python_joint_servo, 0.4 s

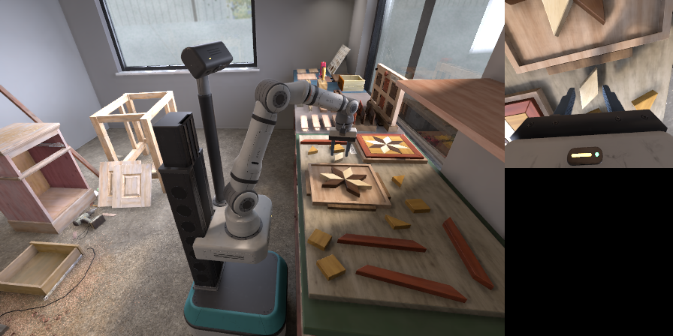R joints -35 17 96 0 68 -48, 474 293 62, 0 0 -100, -99 12 0, 52. Torso joints 248. Base. Camera 247 -730 630, -15 83 -54, 99 14 -5
arm.servo_j([-0.619, 0.290, 1.671, -0.005, 1.179, -0.830])
arm.gripper.move(0.052)
torso.move(0.248)
base.move(0.000, 0.000, 0.000)

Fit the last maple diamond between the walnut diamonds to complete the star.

arm.servo_j([-0.618, 0.297, 1.690, -0.006, 1.152, -0.830])
